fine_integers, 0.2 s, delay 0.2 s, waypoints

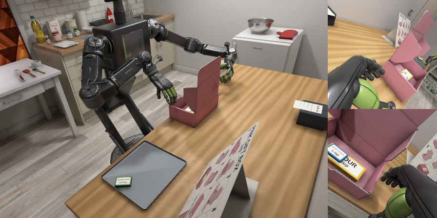R 416 -119 964, 1 0 -100, 100 5 1, 76, tips 15 1 124, 21 92 125, 4 92 125, -12 93 122, -28 94 107. L 495 270 953, -40 -83 -38, -90 43 0, 62, tips 15 -8 124, 21 -85 125, 4 -85 125, -13 -86 122, -27 -88 109. Base. Camera 1023 -828 1519, -56 62 -55, 78 63 -7
41625,-11947,96409,21569,22776,47,7624,1515,110,12445,2117,9240,12536,392,9228,12524,-1223,9280,12187,-2750,9447,10725,49498,27042,95303,10788,-17236,7306,6232,1474,-810,12422,2130,-8535,12549,406,-8548,12544,-1255,-8608,12156,-2748,-8825,10918,0,0,0

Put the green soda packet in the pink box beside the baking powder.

41734,-17250,96193,20916,23368,-26,7644,1525,62,12442,2113,9260,12534,397,9198,12515,-1220,9300,12185,-2720,9397,10768,49519,27100,95301,10792,-17241,7297,6245,1481,-826,12421,2127,-8554,12549,402,-8553,12558,-1247,-8537,12135,-2732,-8826,10909,-3,9,6
